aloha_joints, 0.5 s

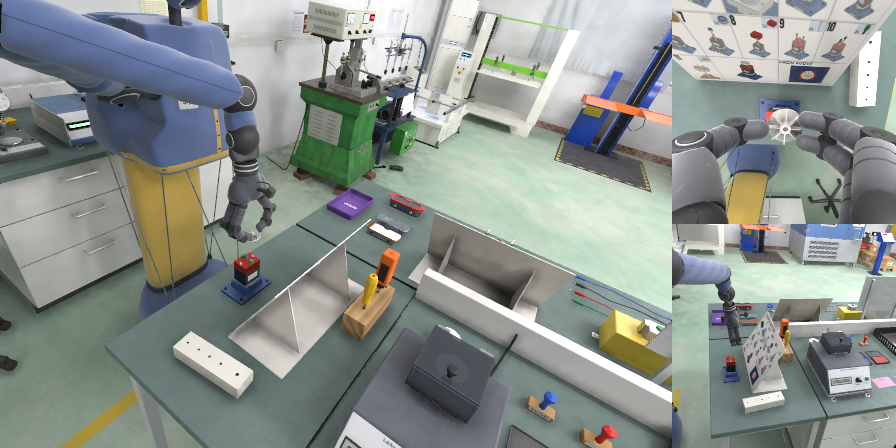R joints 125 44 -123 126 -69 6 -103, 665 -240 230, 16 -2 -99, 1 -100 2, 32, tips 0 -29 159, 15 26 160, -15 25 160. Torso joints 705. Base. Camera 1223 -786 826, -40 72 -57, 80 57 15
[2.178, 0.762, -2.149, 2.196, -1.196, 0.101, -1.792, 0.21, 0.000, -0.029, 0.159, 0.015, 0.026, 0.160, -0.015, 0.025, 0.160, 0.705, 0.000, 0.000, 0.000]

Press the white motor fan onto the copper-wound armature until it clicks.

[2.075, 0.743, -2.179, 2.202, -1.167, 0.159, -1.774, 0.11, 0.000, -0.019, 0.154, 0.015, 0.017, 0.156, -0.015, 0.017, 0.156, 0.705, 0.000, 0.000, 0.000]
